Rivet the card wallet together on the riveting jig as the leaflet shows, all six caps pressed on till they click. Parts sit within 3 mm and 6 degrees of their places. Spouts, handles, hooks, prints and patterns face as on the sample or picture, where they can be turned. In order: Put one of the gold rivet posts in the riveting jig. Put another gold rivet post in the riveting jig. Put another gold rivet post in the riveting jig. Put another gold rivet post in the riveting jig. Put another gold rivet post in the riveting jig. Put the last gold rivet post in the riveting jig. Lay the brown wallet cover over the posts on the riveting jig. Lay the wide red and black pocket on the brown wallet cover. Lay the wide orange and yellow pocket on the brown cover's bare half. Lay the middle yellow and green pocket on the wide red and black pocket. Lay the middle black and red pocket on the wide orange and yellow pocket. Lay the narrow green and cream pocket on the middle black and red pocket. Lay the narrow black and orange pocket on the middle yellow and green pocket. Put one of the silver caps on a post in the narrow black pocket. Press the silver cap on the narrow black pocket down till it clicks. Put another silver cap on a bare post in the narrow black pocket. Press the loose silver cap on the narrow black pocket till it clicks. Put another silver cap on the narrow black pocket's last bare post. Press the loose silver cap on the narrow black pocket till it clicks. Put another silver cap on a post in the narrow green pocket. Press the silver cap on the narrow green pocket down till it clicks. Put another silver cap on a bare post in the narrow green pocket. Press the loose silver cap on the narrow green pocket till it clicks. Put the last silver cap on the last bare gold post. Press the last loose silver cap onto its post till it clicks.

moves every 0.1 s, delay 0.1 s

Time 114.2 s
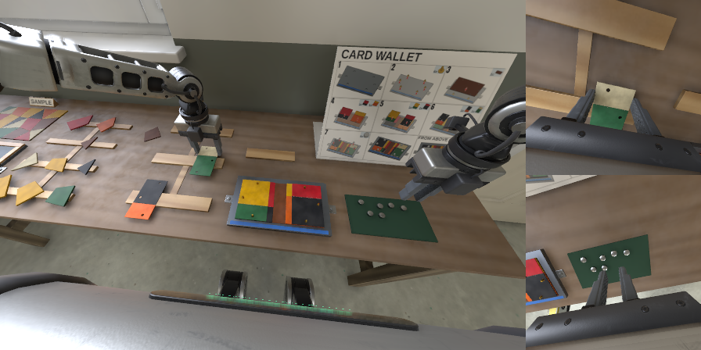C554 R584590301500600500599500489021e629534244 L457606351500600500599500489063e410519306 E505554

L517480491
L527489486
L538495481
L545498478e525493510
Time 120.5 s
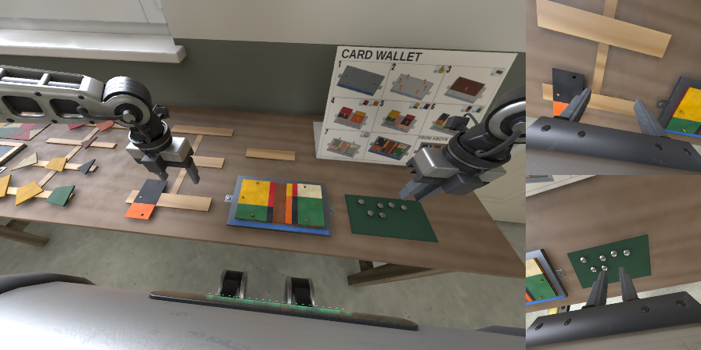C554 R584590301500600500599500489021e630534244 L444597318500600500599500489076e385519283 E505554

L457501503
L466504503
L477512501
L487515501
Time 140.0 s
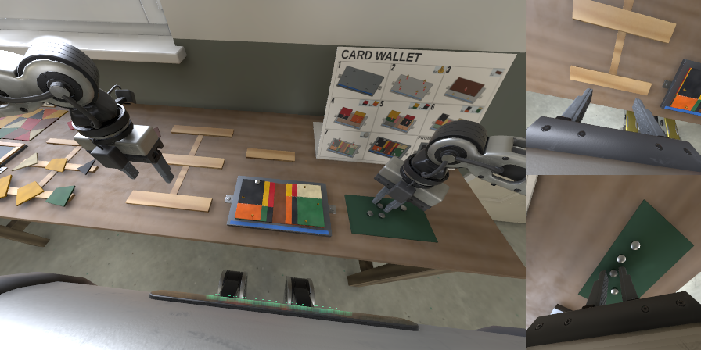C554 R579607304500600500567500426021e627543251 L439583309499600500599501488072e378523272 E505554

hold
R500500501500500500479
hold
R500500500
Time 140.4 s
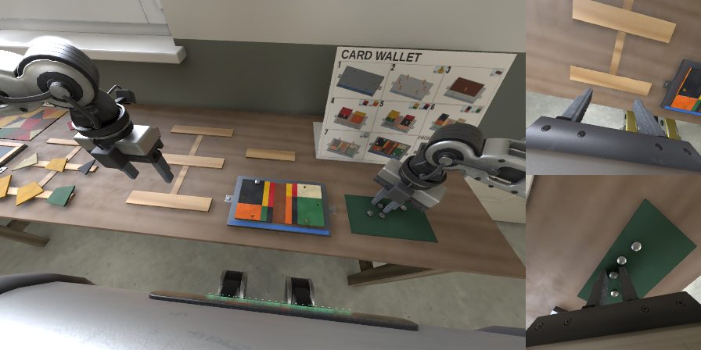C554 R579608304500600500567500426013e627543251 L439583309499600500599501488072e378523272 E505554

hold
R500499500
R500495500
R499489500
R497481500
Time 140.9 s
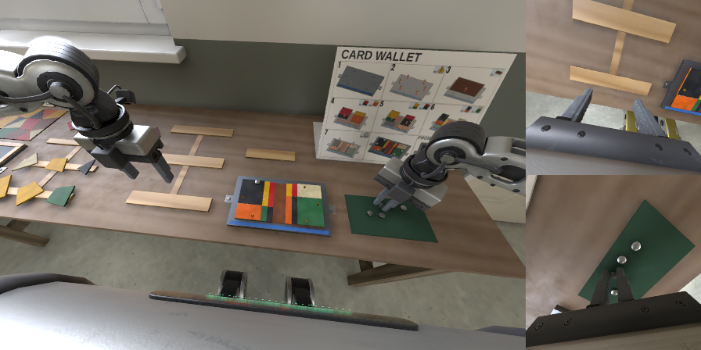C554 R579607304500600500567500426013e627543251 L439583309499600500599501488072e378523272 E505554

R492476500
R482478501
R472485502
R462493503
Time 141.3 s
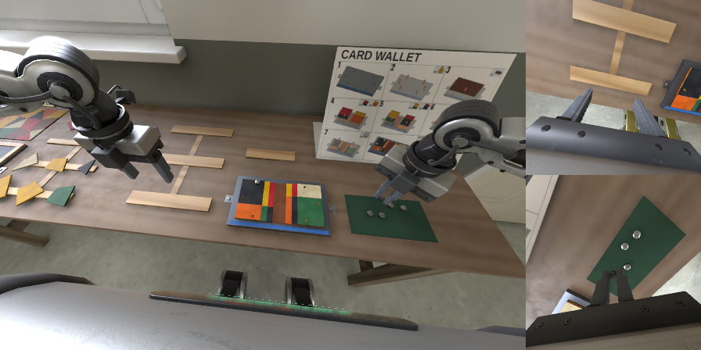C554 R573598304500600500567500426013e626541254 L439583309499600500599501488072e378523272 E505554

R453498503e480510539
R449500503e475510542
R449500503
R449500503
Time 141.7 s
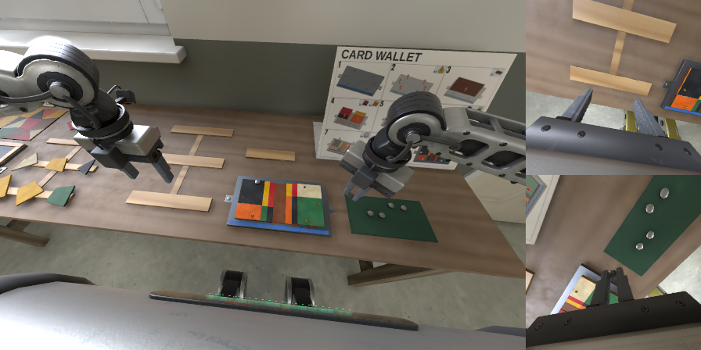C554 R549596306500600500567500426013e614547275 L439582309499600500599501488072e378523272 E505554

R448500503
R448500503
R448500503
R448500503
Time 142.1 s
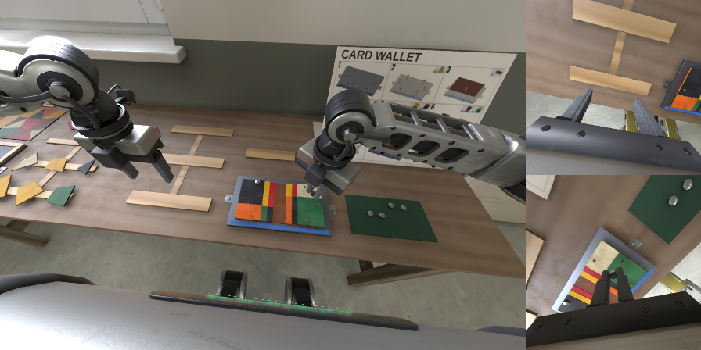C554 R529596307500600500567500426013e601550287 L439582309499600500599501488072e378523272 E505554

R449500503
R449500503
R449500503
R452500503
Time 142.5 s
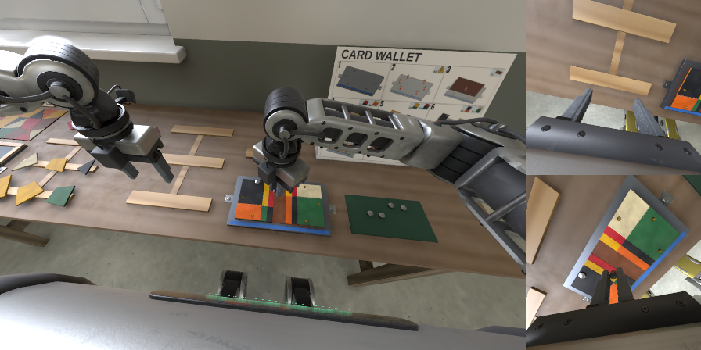C554 R503597308501600500567500426013e574552300 L439582309499600500599501488072e378523272 E505554

R458501502
R469506501
R479511501
R489513501
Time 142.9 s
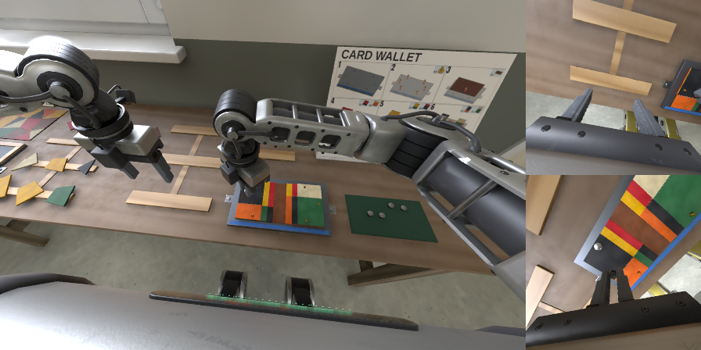C554 R490598309500600500567500426013e562552302 L439582309499600500599501488072e378523272 E505554

R496511500
R500506500
hold
hold
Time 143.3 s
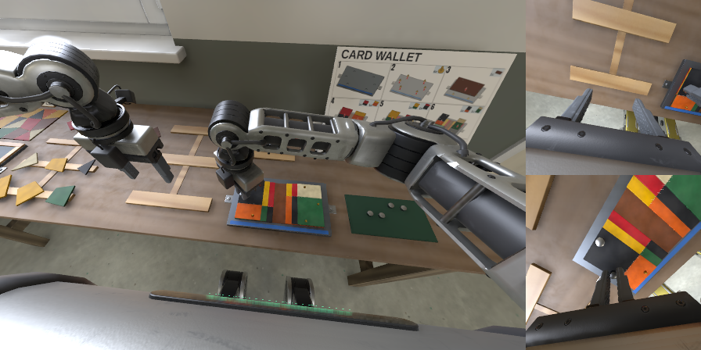C554 R488602309500600500567500426013e559554301 L439582309499600500599501488072e378523272 E505554

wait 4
R500503500
R499505500
R499505500
R500504500
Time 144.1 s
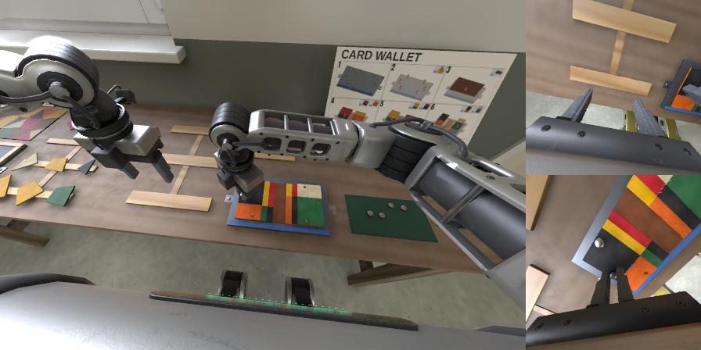C554 R488603309500600500567500426013e559554301 L439582309499600500599501488072e378523272 E505554

R500503500
hold
hold
hold
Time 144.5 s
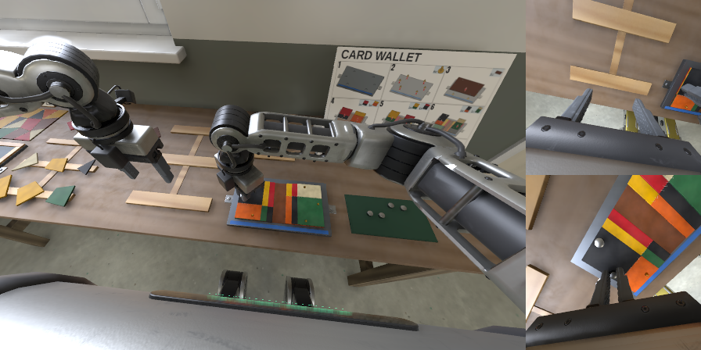C554 R488604309500600500567500426013e559555301 L439582309499600500599501488072e378523272 E505554

R500500500
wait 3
R500500500500500500510
R500500500500500500508
hold
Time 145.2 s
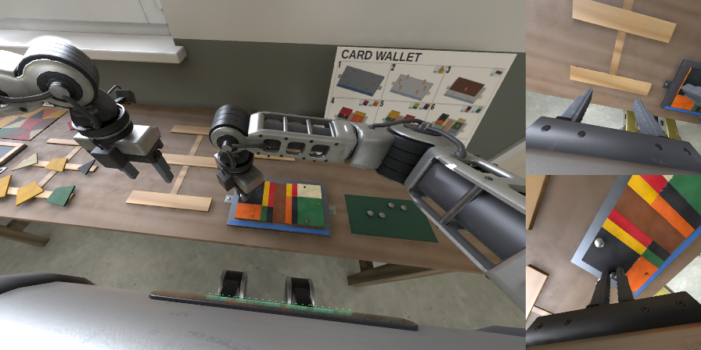C554 R488604309500600500567500426015e559555301 L439582309499600500599501488072e378523272 E505554

hold
hold
R500498500
R500495500
R500494500
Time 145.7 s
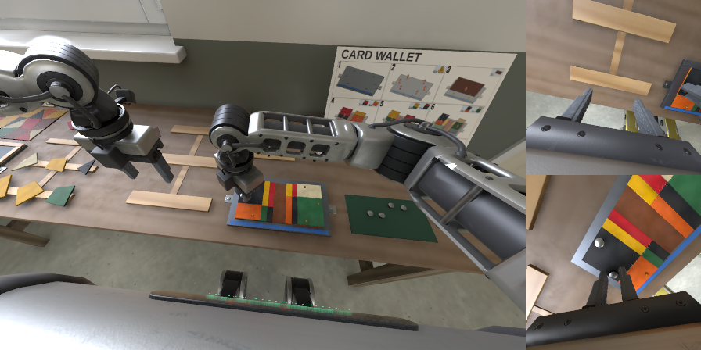C554 R488603309500600500567500426021e559554301 L439582309499600500599501488072e378523272 E505554

R500495499
hold
hold
R500500501500500500479
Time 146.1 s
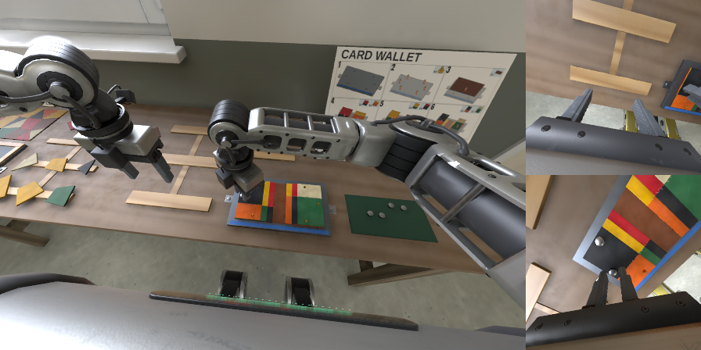C554 R488602309500600500567500426021e559554301 L439582309499600500599501488072e378523272 E505554

hold
R500500500
hold
hold
R500502500
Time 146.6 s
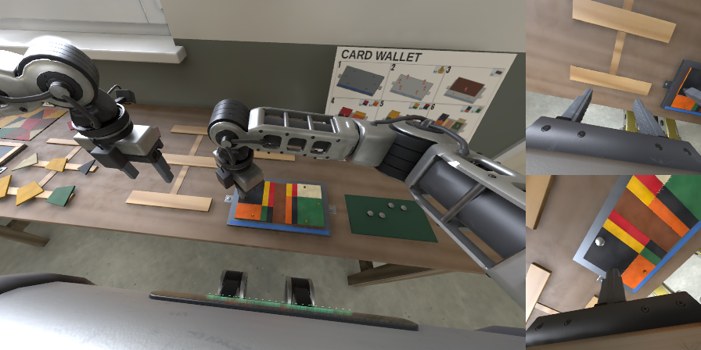C554 R488602309500600500567500426000e559554301 L439582309499600500599501488072e378523272 E505554

R499504499
R499506499
R499508499
R500511499
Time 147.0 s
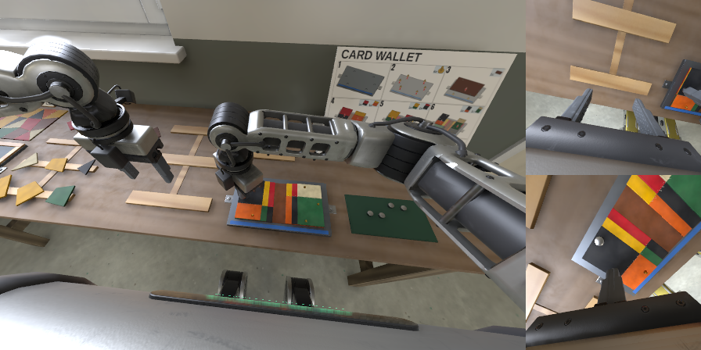C554 R487603309500600500567500426000e559554301 L439582309499600500599501488072e378523272 E505554

R500515500
R500518500
R500520500
R500521500
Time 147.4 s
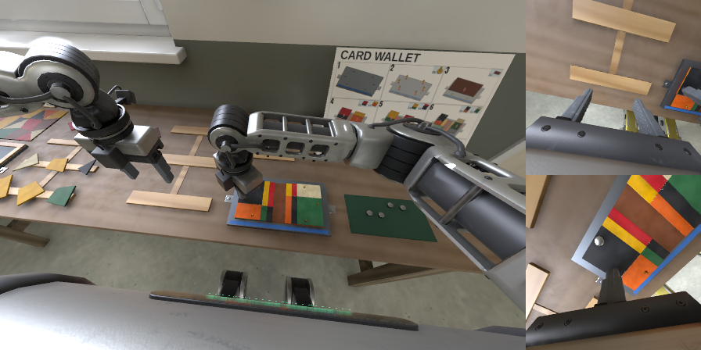C554 R487603309500600501567501426000e559554302 L439583309499600500599501488072e378523272 E505554

hold
hold
R501516499
R501510499
R500500500
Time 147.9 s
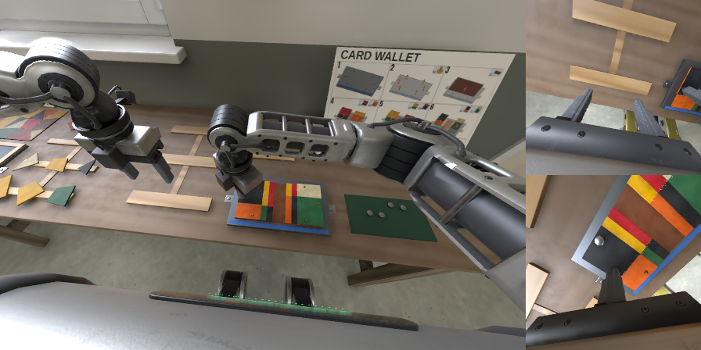C554 R487603309500600501567501426000e559554302 L439583309499600500599501488072e378523272 E505554

R501489500
R506483499
R513485498500501500521
R523492497
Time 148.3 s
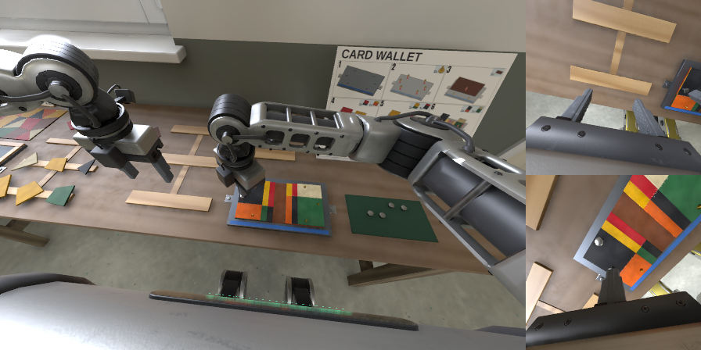C554 R490598308500600500566500425000e562551302 L439582309499600500599501488072e378523272 E505554

R532497496
R541500495500501500500
R547501494e545503487
R550500494500502500500e547504482
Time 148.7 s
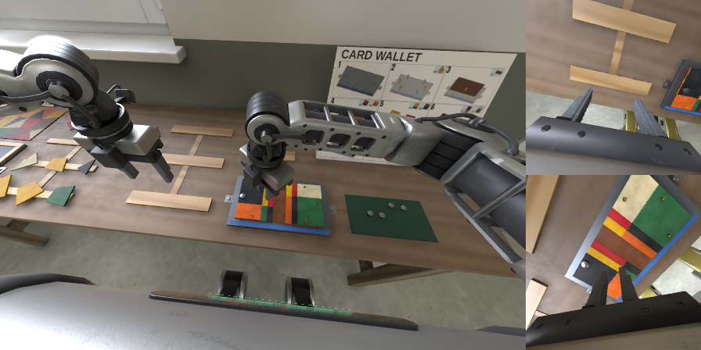C554 R505597307500600500566501424021e573551300 L439582309499600500599501488072e378523271 E505554

R550500494e547500479
R550501493499502499500
R550500493499503499500
R550500494
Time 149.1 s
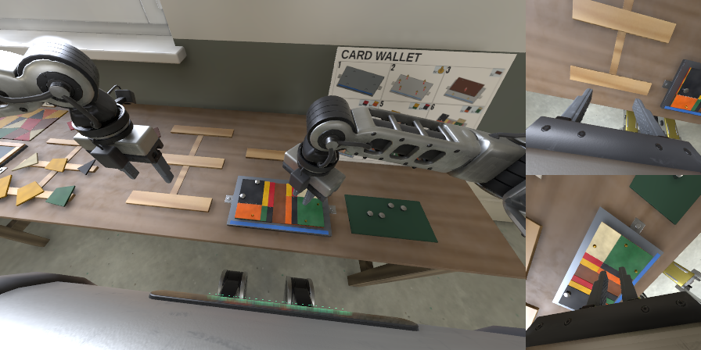C554 R527597304500600500563500422021e595552291 L439583309499600500599501488072e378523271 E505554

R549501494500502500500
R549501494500502500500
R550500494500502500500
R550500494500502500500
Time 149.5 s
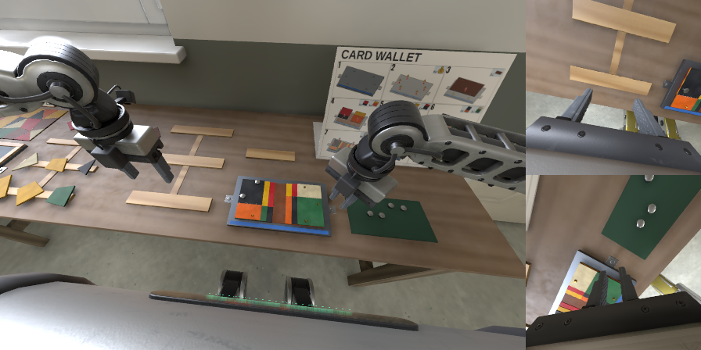C554 R549597301500600500561501421021e614548275 L439583309499600500599501488072e378523271 E505554

R549500494500502499500
R545501494
R539502495499501500500
R529507497
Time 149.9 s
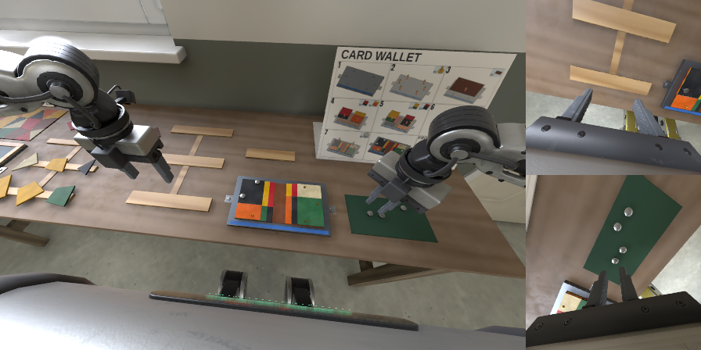C554 R570597298500600500559500419021e626542255 L439583309499600500599501488072e378523272 E505554

R519512498
R510513499
R503511500
R500506500
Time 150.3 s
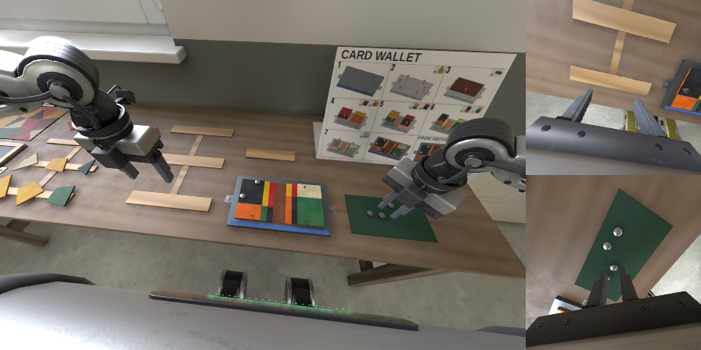C554 R577602297500600500559500419021e628540247 L439583309499600500599501488072e378523272 E505554

R500502500
hold
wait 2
R500502500
R500506500
